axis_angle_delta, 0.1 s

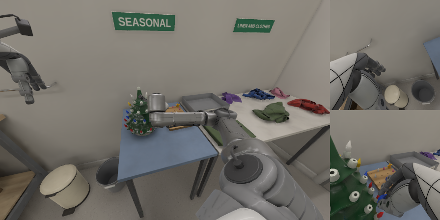R 612 -358 188, 45 7 -89, 31 -95 9, 2, tips 17 42 134, 26 65 136, 7 57 134, -11 47 60. L 629 72 444, 0 0 -100, -100 0 0, 104, tips 9 10 133, 25 -112 135, 6 -113 135, -11 -113 131. Base. Head -37 33. Camera 127 -55 586, 66 -51 -55, -61 -80 0

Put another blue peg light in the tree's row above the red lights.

right position: 0.7 0.9 -0.8; rotation: 0.78 -0.28 -0.56 1.4; gripper: 0.0; thumb: -0.2 0.4 -0.1; index: -0.2 -0.6 -0.2; middle: 0.0 0.2 0.1; ring: 0.0 -0.1 0.1
left position: 0.0 0.0 0.0; rotation: -0.80 -0.59 -0.04 0.1
base: 0.0 0.0 0.0
